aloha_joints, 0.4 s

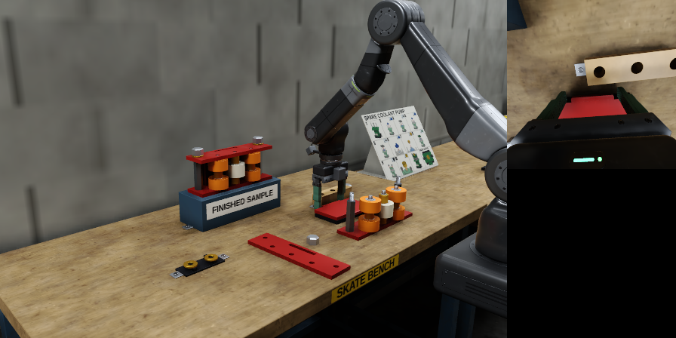R joints -2 53 82 0 45 3, 597 -46 26, 0 0 -100, -2 -100 0, 96. Torso joints 510. Base. Camera -263 1031 504, 72 -64 -26, -67 -74 -1
[-0.037, 0.923, 1.429, -0.002, 0.788, 0.057, 0.87, 0.510, 0.000, 0.000, 0.000]

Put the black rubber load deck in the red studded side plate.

[-0.034, 0.920, 1.432, 0.005, 0.783, 0.049, 0.51, 0.510, 0.000, 0.000, 0.000]
